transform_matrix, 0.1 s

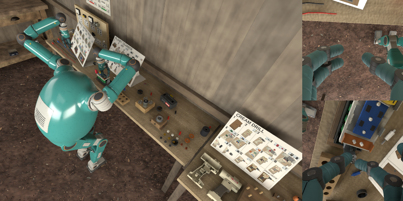R 347 79 115, 17 -9 -98, 89 44 11, 34, tips 0 -9 146, 12 74 147, -12 10 145. L 259 466 236, 0 0 -100, -2 -100 0, 27, tips 0 23 145, 12 -21 146, -12 -21 147. Base. Camera -307 -892 1075, 56 40 -73, 68 -73 11
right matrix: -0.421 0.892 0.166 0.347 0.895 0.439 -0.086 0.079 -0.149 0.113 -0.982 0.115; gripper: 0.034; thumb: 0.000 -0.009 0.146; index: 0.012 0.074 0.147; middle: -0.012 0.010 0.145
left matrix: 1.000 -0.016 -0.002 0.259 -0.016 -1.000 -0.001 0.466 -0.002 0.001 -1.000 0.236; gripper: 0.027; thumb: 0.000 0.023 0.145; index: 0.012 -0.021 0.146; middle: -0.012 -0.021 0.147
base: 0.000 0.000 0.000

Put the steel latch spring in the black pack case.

right matrix: -0.421 0.892 0.166 0.347 0.895 0.439 -0.085 0.079 -0.149 0.112 -0.982 0.104; gripper: 0.019; thumb: 0.000 -0.006 0.145; index: 0.012 0.073 0.147; middle: -0.012 0.007 0.144
left matrix: 1.000 -0.016 -0.003 0.259 -0.016 -1.000 0.000 0.466 -0.003 0.000 -1.000 0.236
